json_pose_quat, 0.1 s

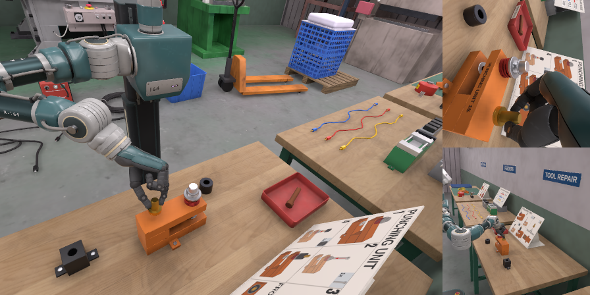R 496 -188 151, 56 -12 -82, 18 98 -2, 4, tips 15 33 124, 16 61 125, 7 44 64, -9 41 58, -21 41 52. Base. Camera 832 -311 593, -60 52 -61, 57 81 14
{"arm": {"position": [0.496, -0.188, 0.151], "rotation": [0.295, 0.085, 0.951, -0.035], "gripper": 0.004, "thumb": [0.015, 0.033, 0.124], "index": [0.016, 0.061, 0.125], "middle": [0.007, 0.044, 0.064], "ring": [-0.009, 0.041, 0.058], "little": [-0.021, 0.041, 0.052]}, "base": [0.000, 0.000, 0.000]}

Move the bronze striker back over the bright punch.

{"arm": {"position": [0.496, -0.175, 0.189], "rotation": [0.296, 0.051, 0.954, -0.024], "gripper": 0.000, "thumb": [0.016, 0.045, 0.120], "index": [0.018, 0.049, 0.121], "middle": [0.007, 0.044, 0.063], "ring": [-0.010, 0.042, 0.057]}}
